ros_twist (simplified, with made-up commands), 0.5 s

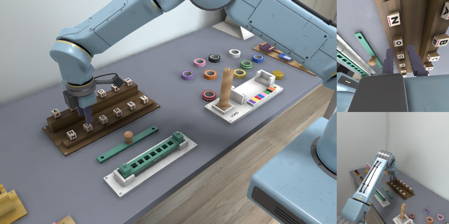R 570 389 74, 0 0 -100, 100 -1 0, 29. Camera -8 635 575, 57 -52 -63, -67 -74 1

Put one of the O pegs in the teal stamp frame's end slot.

twist: {linear: {x: 0.002, y: 0.001, z: -0.054}, angular: {x: 0.00, y: 0.00, z: 0.00}}
gripper: {position: 0.029}
